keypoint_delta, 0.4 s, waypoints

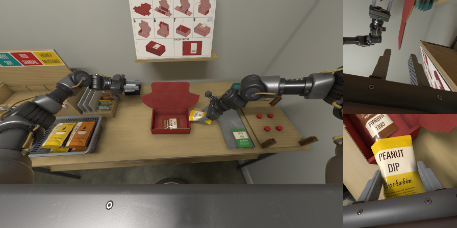R 182 546 389, -43 88 21, 38 -4 93, 64. L -183 405 486, 100 7 1, -1 -1 100, 34. Base. Head 0 54. Camera 1533, 0 81 59, 100 0 0

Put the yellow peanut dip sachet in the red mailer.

R371505522521501460461500464 L499500500 B500500500
